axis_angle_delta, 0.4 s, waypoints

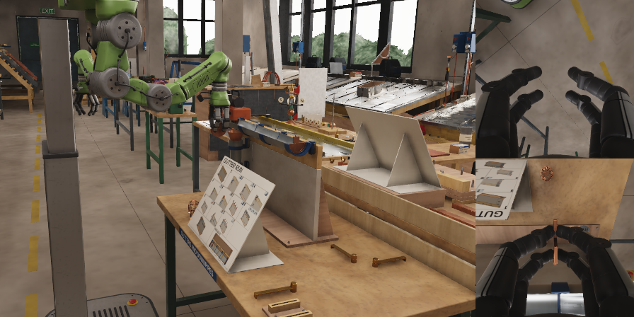R 473 -73 353, 0 2 -100, -2 100 2, 0, tips 19 -5 146, 18 7 146, -18 6 146, -18 -6 145. L 32 592 351, 0 0 -100, -82 57 0, 33, tips 19 24 146, 18 -25 147, -18 -24 147, -18 24 147. Base. Camera -164 -1762 647, 38 90 -22, 92 -39 2

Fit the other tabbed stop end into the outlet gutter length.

right position: 0.0 -0.2 0.0; rotation: 1.00 0.02 0.09 0.1; thumb: 0.0 3.5 -2.6; index: 0.0 -4.7 -4.4; middle: 0.0 -4.8 -4.2; ring: 0.0 4.5 -4.1
left position: 0.0 -0.2 0.1; rotation: 0.99 0.10 -0.07 0.1; gripper: 3.3; thumb: 0.0 0.0 0.0; index: 0.0 -0.1 0.0; middle: 0.0 0.1 -0.1; ring: 0.0 0.0 0.0
base: 0.0 1.4 0.0
